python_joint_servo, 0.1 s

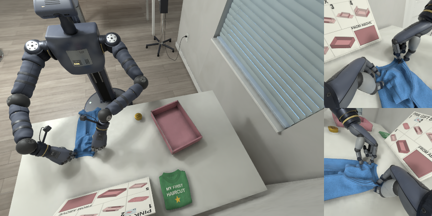R joints 69 22 -59 53 93 -68 -28, 670 -96 799, -20 20 -96, 62 79 3, 0, tips 14 39 125, 16 52 126, 6 45 63, -10 43 56, -22 42 51. L joints 68 26 -72 82 56 -50 57, 654 10 799, -3 -44 -90, -99 14 -3, 9, tips 16 -29 124, 15 -64 125, 6 -44 74, -10 -41 66, -22 -39 59. Torso joints 557. Base. Camera 1004 294 1677, -50 17 -85, 24 97 5
right.servo_j([1.212, 0.390, -1.026, 0.923, 1.624, -1.189, -0.485])
right.gripper.move(0.000)
right.move_thumb(0.014, 0.039, 0.125)
right.move_index(0.016, 0.052, 0.126)
right.move_middle(0.006, 0.045, 0.063)
right.move_ring(-0.010, 0.043, 0.056)
right.move_little(-0.022, 0.042, 0.051)
left.servo_j([1.182, 0.462, -1.259, 1.435, 0.975, -0.881, 0.991])
left.gripper.move(0.009)
left.move_thumb(0.016, -0.029, 0.124)
left.move_index(0.015, -0.064, 0.125)
left.move_middle(0.006, -0.044, 0.074)
left.move_ring(-0.010, -0.041, 0.066)
left.move_little(-0.022, -0.039, 0.059)
torso.move(0.557)
base.move(0.000, 0.000, 0.000)

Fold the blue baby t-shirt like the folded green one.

right.servo_j([1.212, 0.389, -1.026, 0.921, 1.624, -1.189, -0.486])
right.move_thumb(0.017, 0.060, 0.117)
right.move_index(0.021, 0.032, 0.117)
right.move_little(-0.022, 0.041, 0.051)
left.servo_j([1.178, 0.461, -1.260, 1.431, 0.973, -0.877, 0.990])
left.move_thumb(0.015, -0.029, 0.124)
left.move_little(-0.021, -0.039, 0.059)
